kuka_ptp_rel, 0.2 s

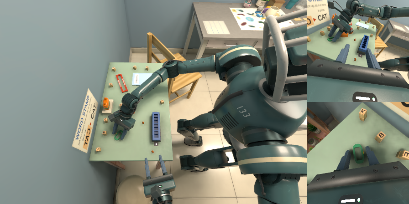R joints 68 11 -72 67 -108 53 -12, 603 68 17, 31 56 -77, 87 -49 1, 45. L joints 14 73 -22 113 -40 49 -74, 414 201 128, 24 -93 -28, -97 -25 1, 49. Torso joints 310. Base. Camera 429 281 744, 0 -50 -86, -100 -4 3

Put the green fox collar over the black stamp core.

R: PTP_REL {A1 -0.25, A2 0.15, A3 0.21, A4 0.06, A5 0.24, A6 -0.37, A7 -0.28}
R: GRIP(4.9)
